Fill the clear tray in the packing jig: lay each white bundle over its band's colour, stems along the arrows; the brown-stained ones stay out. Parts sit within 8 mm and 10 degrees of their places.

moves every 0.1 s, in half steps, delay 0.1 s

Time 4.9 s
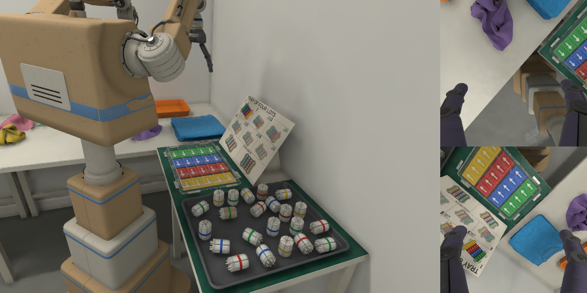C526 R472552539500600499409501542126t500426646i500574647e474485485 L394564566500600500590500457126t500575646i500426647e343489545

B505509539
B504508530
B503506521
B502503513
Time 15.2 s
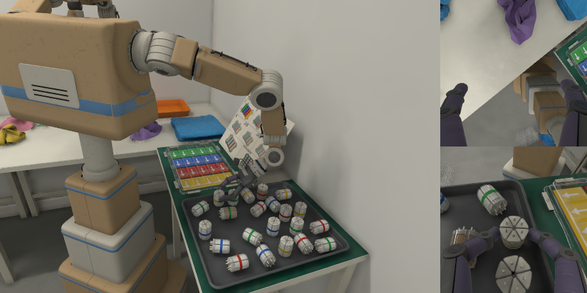C526 R510646443426566488484499599033t500475646i500525646e538547437 L377564568500600500595500469126t500575646i500426647e331489542

R497466506501490494500
R499462524506474481500i500482495
R501466540510456467500
R502472550516444460500
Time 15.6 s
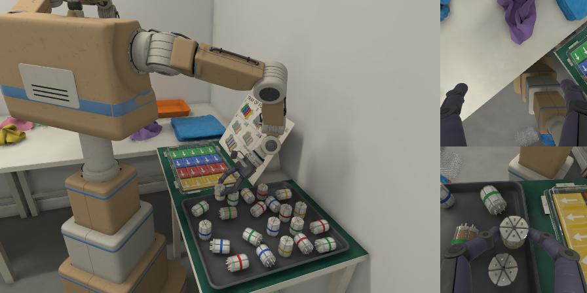C526 R511640447439576479466499594033t500475646i500525646e540539434 L377564568500600500595500469126t500575646i500426647e331489542

R504480552519440460500
R504486552524440463500
R504490550528440465500
R504494548533440468500
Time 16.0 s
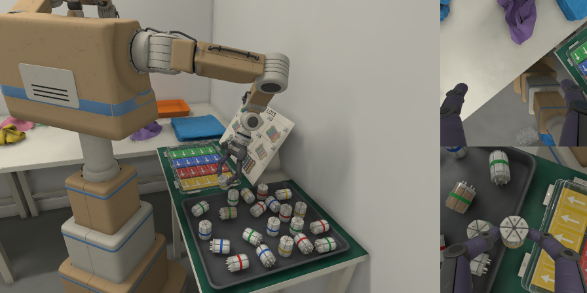C526 R514637460479595476424500565033t500475646i500525646e540535438 L377564568500600500595500469126t500575646i500426647e331489542

R504494548537440472500
R504496548542440477500
R505496546542440483500
R507496545545440487500
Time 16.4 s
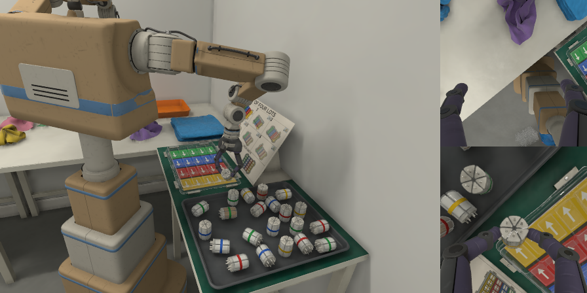C526 R516637471500600502403499524033t500475646i500525646e540534435 L377564568500600500595500469126t500575646i500426647e331489542

R507498545547442493500
R507500543546442499500
R511498543546442501500
R512496537541450503500
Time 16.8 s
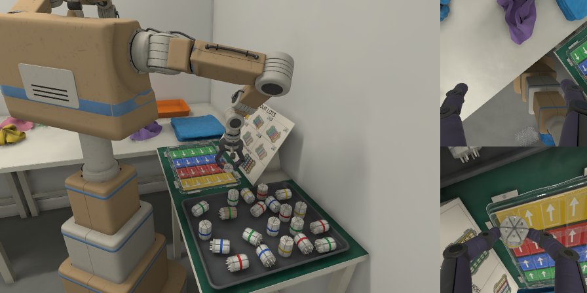C526 R517637481495595530401499487033t500475646i500525646e539533422 L377564568500600500595500469126t500575646i500426647e331489542

R512496531535460506500
R506498521525472505500
R505498511515482504500
R502496504508492503500
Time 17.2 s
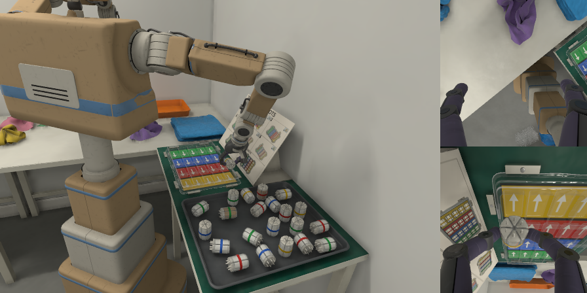C526 R519637487483588544407500464033t500475646i500525646e539533419 L377564568500600500595500469126t500575646i500426647e331489542

hold
hold
hold
hold
R498498498
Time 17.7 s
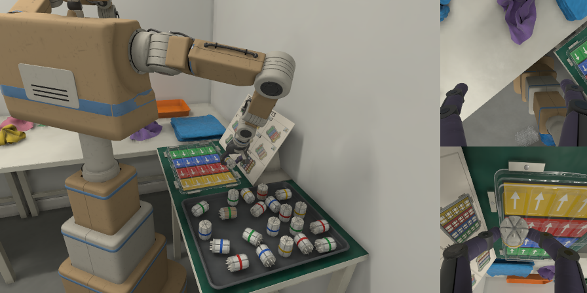C526 R519637487483587545407500464033t500475646i500525646e539533419 L377564568500600500595500469126t500575646i500426647e331489542

R498500498
hold
hold
hold
R496506498498500500500
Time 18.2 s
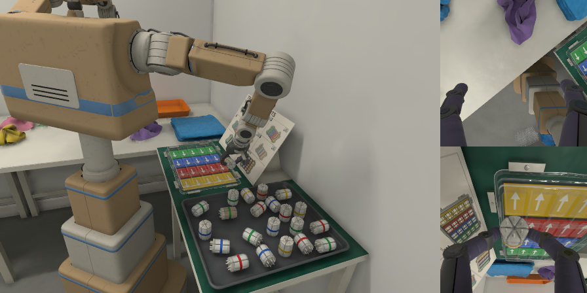C526 R519638487483587545407500464033t500475646i500525646e539533419 L377564568500600500595500469126t500575646i500426647e331489542

R496516498
R498526498
R498532498
R498530496
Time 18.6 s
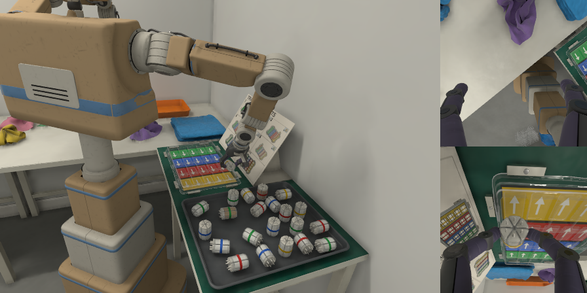C526 R519642487482588544407500464033t500475646i500525646e539536423 L377564568500600500595500469126t500575646i500426647e331489542

R498522498
R498512498
R498506498
R496502498
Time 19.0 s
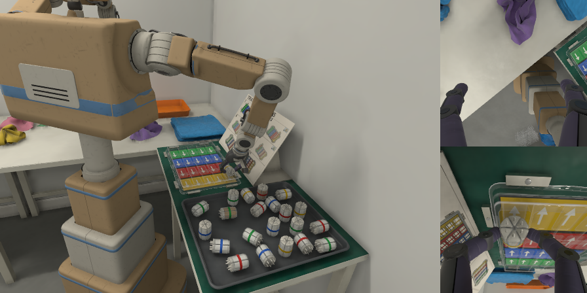C526 R519647486482588544407500464033t500475646i500525646e539538426 L377564568500600500595500469126t500575646i500426647e331489542

hold
hold
hold
R500498498t500506499i500491498
R500496496t500499500i500499500
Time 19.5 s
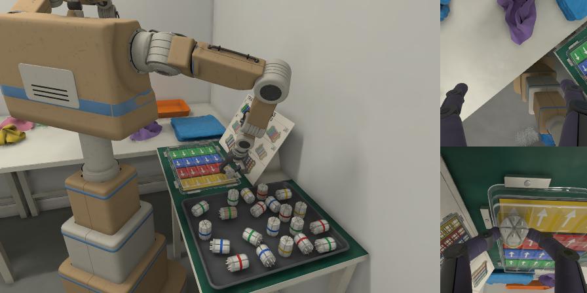C526 R519648486482588545407500464034t500474646i500525647e539538426 L377564568500600500595500469126t500575646i500426647e331489542

Rt500498500i500502500
R498492498t500496500i500504500
R498476498t500490500i500510500
R499460488500500498500t500486500i500515500
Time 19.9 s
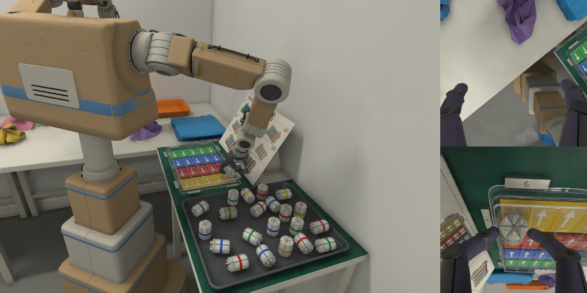C526 R519646486483588545407500464044t500469646i500530647e539537424 L377564568500600500595500469126t500575646i500426647e331489542

R498450452495502494500i500512500
R500448413491502493500
R499462385487502491500i500502500
R500480373487502489500e468464413
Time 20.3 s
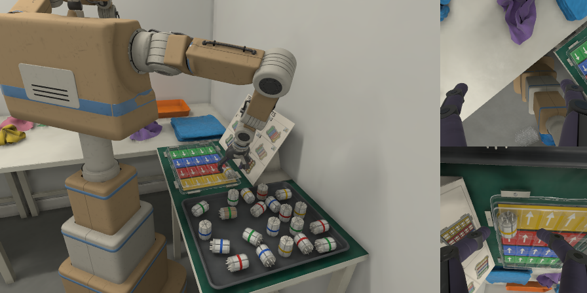C526 R520637470488591539406503465066t500458646i500541647e536528408 L377564568500600500595500469126t500575646i500426647e331489542

R501492369487502489500
R501496367485502490500
R501496369485502490500e462464446
R501498371487504489500e460464448
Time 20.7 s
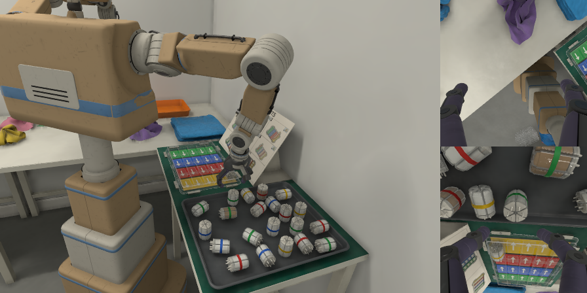C526 R521636438497596529406507467066t500458646i500541647e527519393 L377564568500600500595500469126t500575646i500426647e331489542

R501498369486504487500e461466456
R501498367484502488500e461468462
R501496367485502490500e460474464
R501496369485502490500e455480463
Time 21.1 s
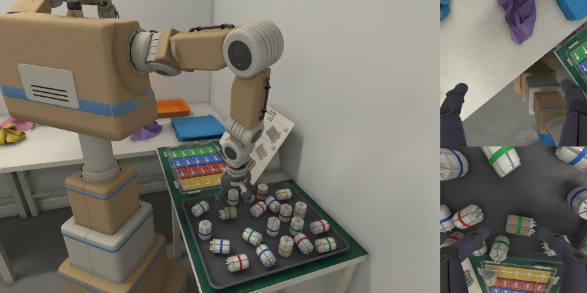C526 R521636412505598519406511467066t500458646i500541647e518512384 L377564568500600500595500469126t500575646i500426647e331489542

R503496367484502488500e416494433
R502498375486502487500e386508419
R497498388489502489500e398514437
R495498408489500493500e429510464
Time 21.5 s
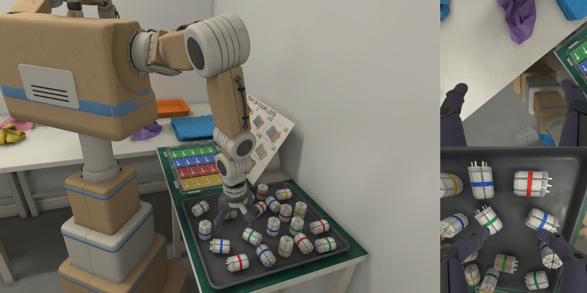C526 R522636383514599509407516467066t500458646i500541647e497513370 L377564567500600500595500469126t500575646i500426647e331489542

R499498440491500495500e458508481
R502498464e475506489
R500496482e489504495
Re500498500
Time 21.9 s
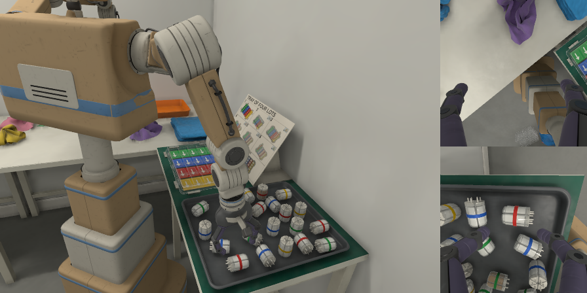C526 R522636376515599506407517467066t500458646i500541647e491514367 L377564568500600500595500469126t500575646i500426647e331489542

hold
hold
R498498500
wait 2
R500496500
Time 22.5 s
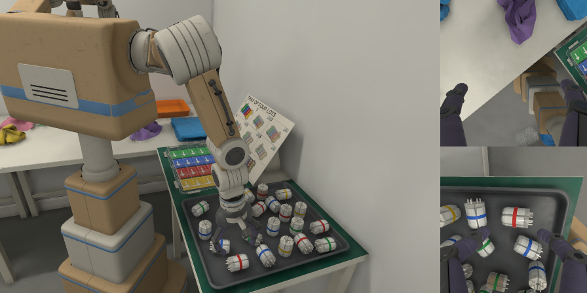C526 R522636376515599506407517467066t500458646i500541647e491514367 L377564568500600500595500469126t500575646i500426647e331489542

hold
hold
hold
R500508496
R502518496e491528493
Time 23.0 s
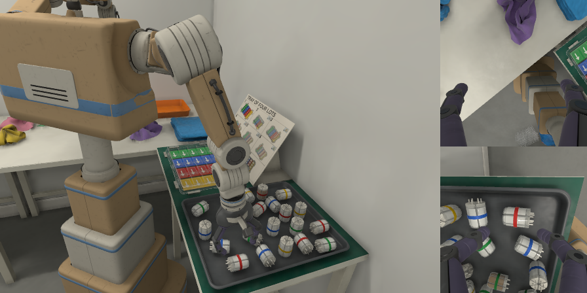C526 R523636376515599506407517467066t500458646i500541647e491515367 L377564568500600500595500469126t500575646i500426647e331489542

R502516498e489524493
R500506498498500500500e498508498
hold
hold
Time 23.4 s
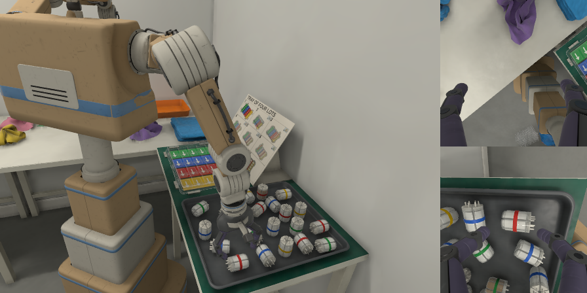C526 R523639375515599505407516466066t500458646i500541647e490518366 L377564568500600500595500469126t500575646i500426647e331489542

hold
hold
hold
R496496498
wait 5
R498500498 L496500498
L496502498
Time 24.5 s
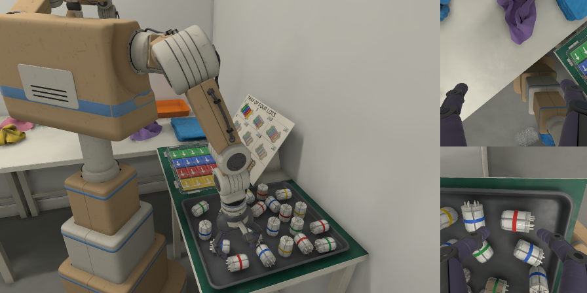C526 R523639375515599505407516466066t500458646i500541647e490518366 L377564568500600500595500469126t500575646i500426647e331489542

R498502500 L498504498
R498504500e498506500 L498504498e500508500
R498504498 L498504498
R498504498 L496504498
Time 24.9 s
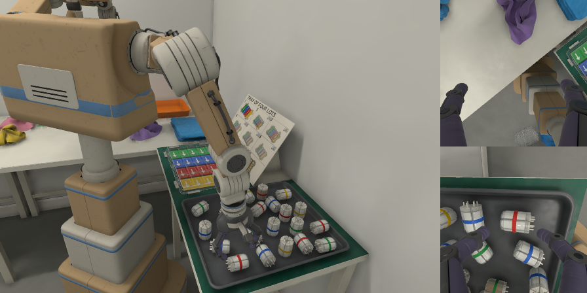C526 R523640375515599505407516466066t500458646i500541647e490520366 L377566568500600500595500469126t500575646i500426647e331491542

R498504498e500506500 L496504500e500508500
R498506500 L496508498e500510498
R498506500 L498508498e500510498
R498506498 L498506498e500510500
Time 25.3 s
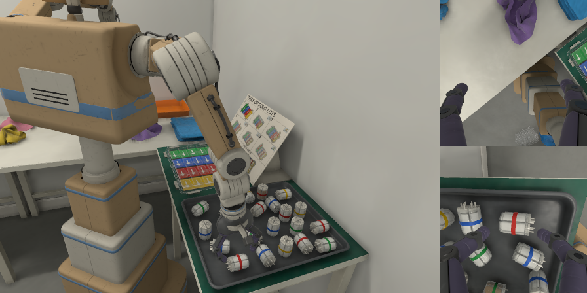C526 R523642375515599505407516466066t500458646i500541647e490521366 L377567568500600500595500469126t500575646i500426647e331492542

R498506498 L496508498e500510500
R498508498 L496508498e500510500
R498508500 L498508498e500510500
R498508500 L498508498e500510500
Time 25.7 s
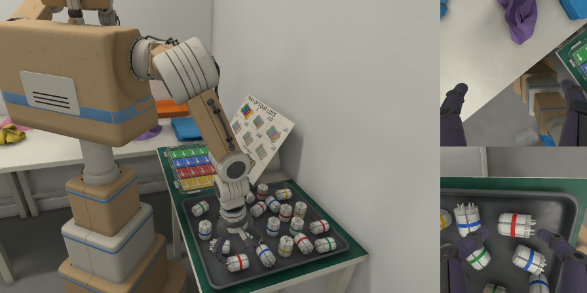C526 R523644375515599505407516466066t500458646i500541647e490524366 L377570568500600500595500469126t500575646i500426647e331495542

R498506500 L496508498e500510500
R498506498 L496506500e500510500
R496506498 L496506500
R496506498 L498506498
